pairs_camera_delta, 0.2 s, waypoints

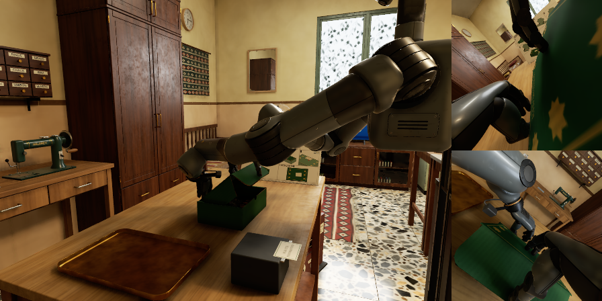R 72 79 1034, 9 99 13, -91 2 42, 85, tips 17 -4 124, 28 97 124, 6 98 125, -17 98 121. L -75 179 1084, 4 92 38, -12 38 -92, 22, tips 17 -27 123, 25 -65 124, 6 -66 124, -14 -65 120. Camera 400, -1 -99 -15

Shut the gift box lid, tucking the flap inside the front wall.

R: position x=+0 y=+2 z=+0 rotation rx=+0.0 ry=+0.0 rz=-0.1 grip=-3 thumb thumb_x=+0 thumb_y=+3 thumb_z=+0 index index_x=+0 index_y=-1 index_z=+0 middle middle_x=+0 middle_y=+1 middle_z=+0 ring ring_x=+0 ring_y=+0 ring_z=+0 | L: position x=+6 y=+2 z=+6 rotation rx=+0.2 ry=+0.0 rz=+0.1 thumb thumb_x=+0 thumb_y=+0 thumb_z=+0 index index_x=+0 index_y=+0 index_z=+0 middle middle_x=+0 middle_y=+0 middle_z=+0 ring ring_x=+0 ring_y=+0 ring_z=+0
